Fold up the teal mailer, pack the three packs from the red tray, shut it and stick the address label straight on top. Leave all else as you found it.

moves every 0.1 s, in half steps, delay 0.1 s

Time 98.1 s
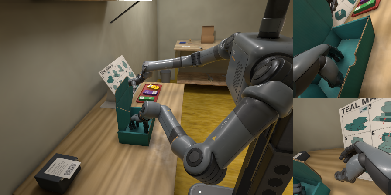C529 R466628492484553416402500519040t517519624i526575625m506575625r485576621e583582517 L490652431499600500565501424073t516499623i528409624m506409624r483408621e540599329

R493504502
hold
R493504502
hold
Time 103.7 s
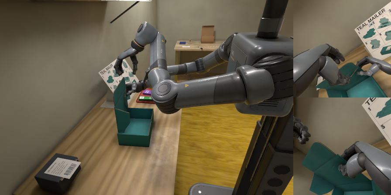C529 R470610456482507402402501518000t516542620i525558623m506559623r486560621e590592513 L475575455497600500599503486050t517486624i527420625m506419625r484419621e519567370

L503552500
L517544496
L527528495
L544518491e504520484
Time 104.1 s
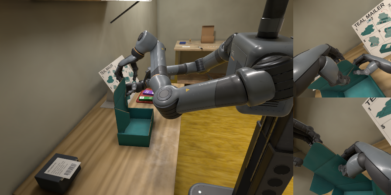C529 R471610456482507402402501518000t516542620i525558623m506559623r486560621e590592513 L476584455497600500599503486050t517486624i527420625m506420625r484419621e520572369

L556520489e505522483
Ri499483492m500488493 L556530489
L546542491i500503500m500502500
Rt507528487i499488495 L532554494i500503500m500503500r500501500
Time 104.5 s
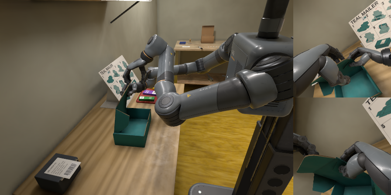C529 R471610456483508402402500517001t514539621i524554622m506559622r486562621e590592513 L487588453495600501599505486052t517486624i527418625m506418625r484419621e521577366

L520562496i500503500
L507562498m500503500
L499556499i500501500
L499536499i500501500
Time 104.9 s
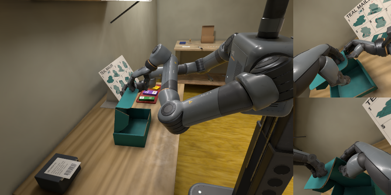C529 R471610456483508402402500518001t514540621i524555623m506559622r486562621e590592513 L491599452495600501599505486050t517486624i527420625m506420624r484420621e524583363

Lm500499500
hold
hold
Rt507526487m500487492 L497474500
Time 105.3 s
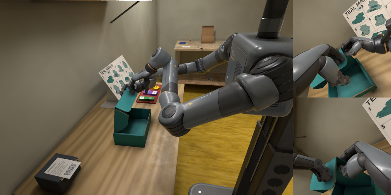C529 R471610456482507402402500518001t514540621i524556623m506559623r486562621e590592513 L491602452496600501599504486050t517487624i526421625m506420624r484420621e525584362

Rt506523490i499489495m500488493r500493497 L494444500
Rt505516494i500492497m500490494r500495498 L480430504i500499500e482462516
Rt503510497i500495498m500493496r500497499 L466434504i500498500e481458515
Rt500504499i500498499m500498499r500500501 L464444497500502500500e486468506
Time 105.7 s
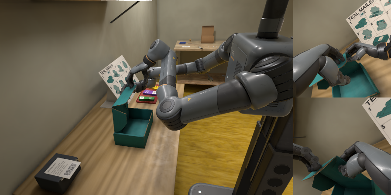C529 R471610456482507402402500518001t516540621i524557624m506558622r486560620e590592513 L489592453497600501599504486049t517487624i526421625m506420624r484420621e523580364

R501502501t499500500i500499500m500501501r500502501 L472460483500506500500t500501500i500498500m500499500r500499500e491482489
R506504508503500500500t499500500i500501500m500502501r500503500 L483478457501512501500e493500458
R512506519506500500500t499501499i500499500m500501500r500502500 L493492434503516500500t500502500i500498500m500498500r500498500e498518428
R515506528t499500499i500500499m500501499r500502500 L498500411503520500500t500502500e506528405
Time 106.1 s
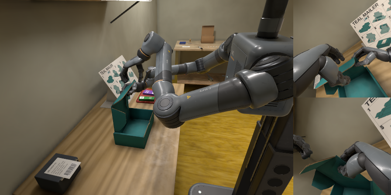C529 R471610458482508402402500518006t516537622i525559624m506560623r486561621e590592514 L483583447496600501598504479051t517487624i527419625m506419624r484419621e520576362

R514504535504500498500t500500499i500500499m500501499r500503500 L499500398503524503500t500503500i500498500m500497500r500498500e515528389
R515504546t500491500i501507500m500509501r499508500 L500502394503526503500i500498500r500498500
R514502559t501493500i500504500m500506501r500503500 L498502395501526501500t500502500i500498500m500498500r500498500
R513502566507496504500t501487500i501510500m500510501r499507500e507490510 L498504395501526501500t500502500i500498500m500498500r500498500
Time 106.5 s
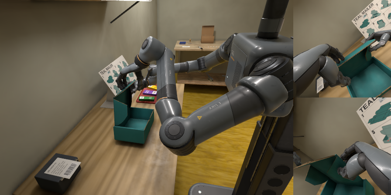C529 R474611466482511402402500518016t515532622i525564624m506566623r486567621e593590516 L483584425495600505592506462057t517490624i527417625m506416624r484417621e524582339

R510498569516492506500t501494501i500505500m500505501r500503500 L498502395501526501500t500503500i500497500m500498500r500497500
R508496553524490509500t501491501i501508501m500508501r499508500 L497502394503526500500m500498500
R510500531529486510500t500496501i500504501m500505501r500505500 L494504397503524500500t500502500i500498500m500498500r500498500
R511500518530486511500t500492500i501508500m500509500r499509500 L489510411506522500500t500502500i500498500m500498500r500498500
